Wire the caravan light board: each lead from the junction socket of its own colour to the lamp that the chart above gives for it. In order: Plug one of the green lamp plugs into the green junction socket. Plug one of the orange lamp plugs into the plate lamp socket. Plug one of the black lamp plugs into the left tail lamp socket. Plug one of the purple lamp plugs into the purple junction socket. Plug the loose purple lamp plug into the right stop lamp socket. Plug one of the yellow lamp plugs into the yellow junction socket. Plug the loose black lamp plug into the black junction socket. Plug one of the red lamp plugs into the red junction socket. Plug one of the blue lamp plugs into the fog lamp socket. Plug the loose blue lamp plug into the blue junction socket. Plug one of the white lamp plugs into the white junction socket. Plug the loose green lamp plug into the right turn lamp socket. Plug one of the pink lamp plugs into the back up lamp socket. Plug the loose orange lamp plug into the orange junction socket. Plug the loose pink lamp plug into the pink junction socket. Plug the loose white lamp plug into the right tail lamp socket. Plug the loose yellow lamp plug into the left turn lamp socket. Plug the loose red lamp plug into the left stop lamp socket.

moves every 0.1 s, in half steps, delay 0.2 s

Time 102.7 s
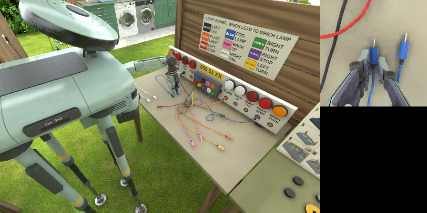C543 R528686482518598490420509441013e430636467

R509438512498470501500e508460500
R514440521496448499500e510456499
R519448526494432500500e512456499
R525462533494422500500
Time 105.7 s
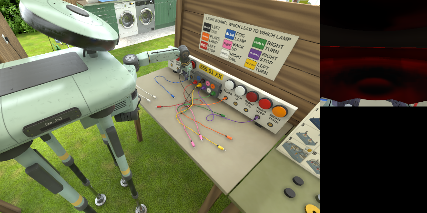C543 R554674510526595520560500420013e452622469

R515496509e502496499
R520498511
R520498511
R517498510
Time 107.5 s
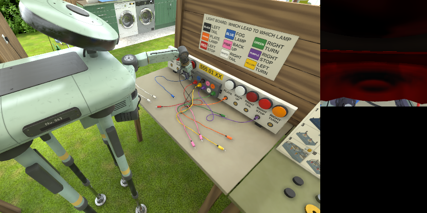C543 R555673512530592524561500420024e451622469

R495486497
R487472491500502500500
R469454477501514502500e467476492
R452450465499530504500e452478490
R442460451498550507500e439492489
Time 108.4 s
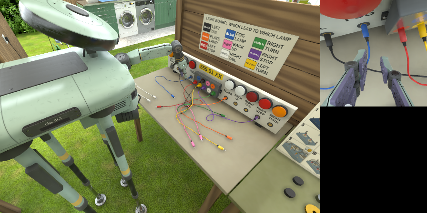C543 R545663503532593515538502407024e438619467

R452502442503582510500e472518495
R452502442504582509500e476518496
R451504440506582509500e474520494
R449508439508578506500e471520493
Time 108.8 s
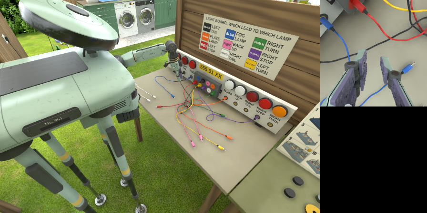C543 R534662491530596500482506402024e430623465

R451516438505572505500e469522492
R460530450505560505500e476524494
R472544464505544503500e484526496
R487542483502524501500
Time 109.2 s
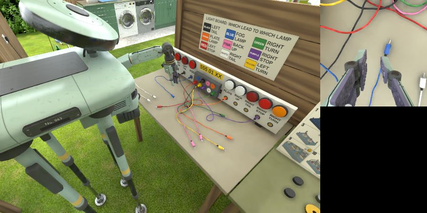C543 R523664477521597490428509431024e424627464

R494530493
R500514500498502501500
R500506500
hold
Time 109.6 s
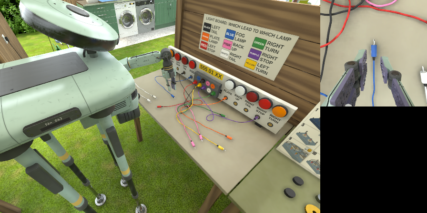C543 R519672472518598488415509448024e421631463

hold
R502516501
R502536501502500501500
R504550501
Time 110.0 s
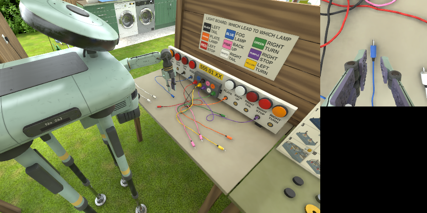C543 R519672472518598487415509448024e421632463

R505550503
R502542501e496516499
R502532501
R501518502
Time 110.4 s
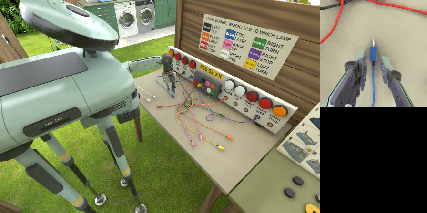C543 R520681473517598488415509448024e422637464

R500508500
R500502500
R500502500500500500476
hold
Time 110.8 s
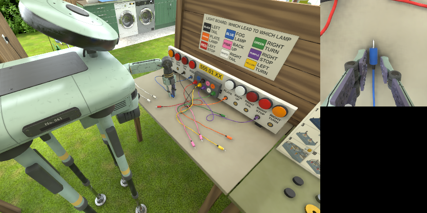C543 R520686473517598489415509448024e422638464

hold
hold
hold
hold
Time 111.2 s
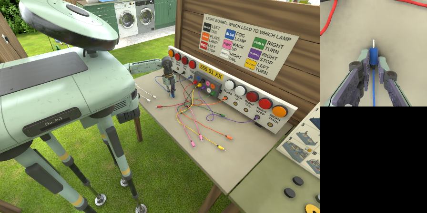C543 R520686473517598489415509448014e422638464

hold
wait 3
R500488500
R502472499500496500500
R509448502500484500500
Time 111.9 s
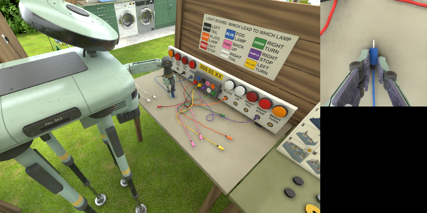C543 R520686473517598489415509448013e421638464

R515428502500470500500e513452503
R521418503499448502500e517436502
R530414505497426503500e525430502
R537422507497416503500e531428500
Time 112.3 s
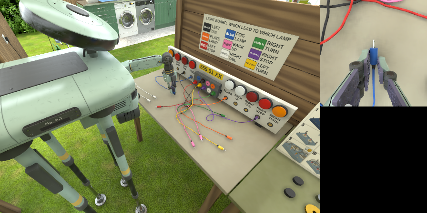C543 R521676473518598490421509439013e423633464

R543434507497412503500e537428499
R552450509496412501500e547434498
R560462509496412499500e558440499
R569478513496414499500e568450501
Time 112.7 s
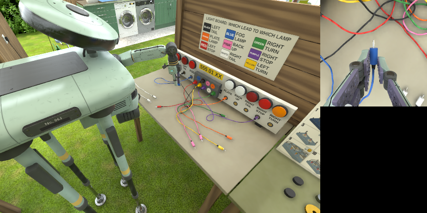C543 R529660474519598499466506406013e429618464

R576492515496416499500e582486512
R577506519496424499500e584504513
R576516524498432499500
R565520527499456498500
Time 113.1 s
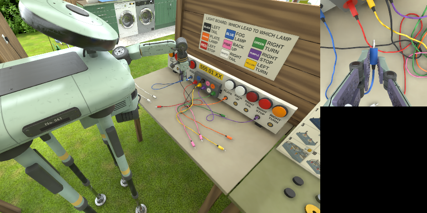C543 R543654477517598507527502404013e444608465

R552522526501478498500
R534520520
R520514513
R506506507500500500500
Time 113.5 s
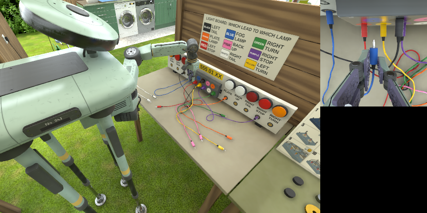C543 R557658482514598510558500419013e459610466

R501502502
hold
hold
R505500503500498500500
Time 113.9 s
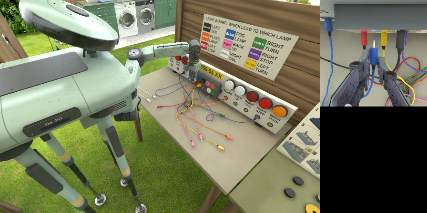C543 R559660484514598511559500419013e462611467

R510502508
R513502509
R513500509499500498500
R513498509e512496499
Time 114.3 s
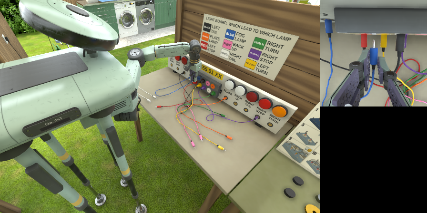C543 R561660485514598511560500420013e463611467

R515500511
R517500510
R520500511
R520500511
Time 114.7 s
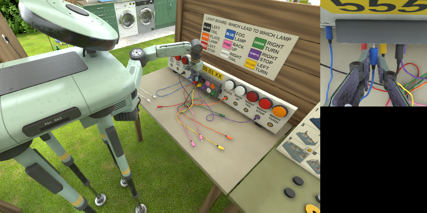C543 R563660486514598510560500420013e465611466

R520502511
R515502509
R515500509
R515500509
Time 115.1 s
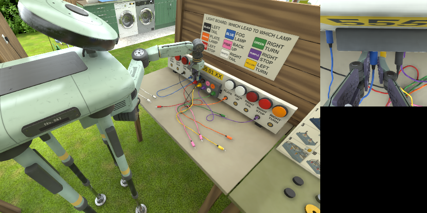C543 R565660488513599510560500420013e469612466

hold
hold
R505500503501500498500
R498500501
R498500499500500500500
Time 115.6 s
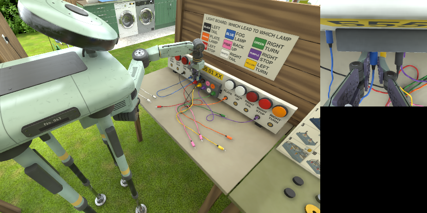C543 R565660488512599509560500420013e470612466

R498500499500500500511
hold
hold
hold
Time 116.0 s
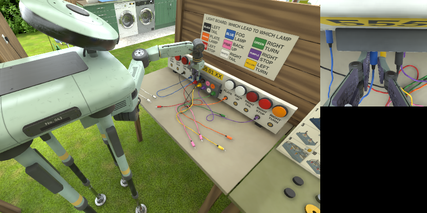C543 R565660488512599509560500420014e469612466

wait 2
R495488495
R483474492
R454462483500508500500e453474496
R426460476500518500500e422474495
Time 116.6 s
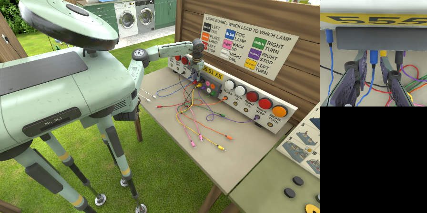C543 R565660488512599509560500420024e468612466

R402472474502532499500e400490497
R390484473502544501500e387506496
R386496474502554501500e382518491
R388500475502560501500e387530488
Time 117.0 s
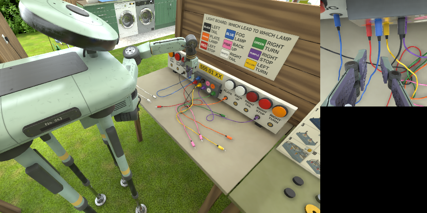C543 R550652483514599509550501413024e454608465

R388502475502564499500e392538483
R389502477502566499500e395540476
R393504476502566499500e402546472
R393508476502566499500e409552468
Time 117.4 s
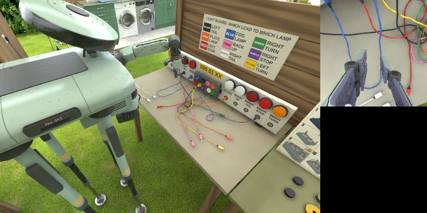C543 R530651478517598506516504401024e429613463

R389518477502566499500e409560462
R393528478502562499500e414562456
R404546480501558498500e416548445
R414564481501552498500e428546444
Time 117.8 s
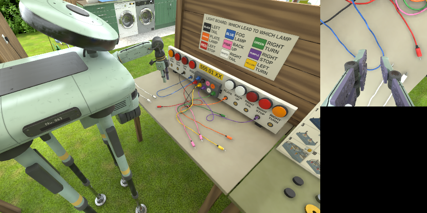C543 R504653473520598499465507407024e409624456

R436572486500540500500e445554456
R461564492500526500500e468552473
R481548497500514500500
R491530498
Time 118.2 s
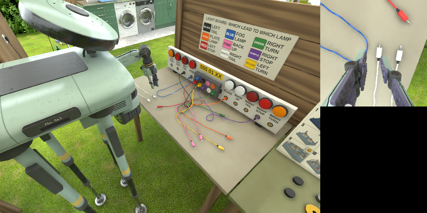C543 R487665469520598494434509425024e394635445

R498516501
hold
hold
hold
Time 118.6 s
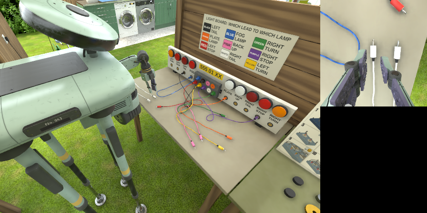C543 R484672469520598493430509430024e392641443

R501518502
R502536501
R504548501e501518498
R503548503501500502500
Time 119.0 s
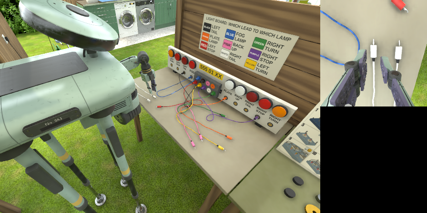C543 R484675469520598492430509429024e392642443

R501542504
R502532501
R501518502
R500508500
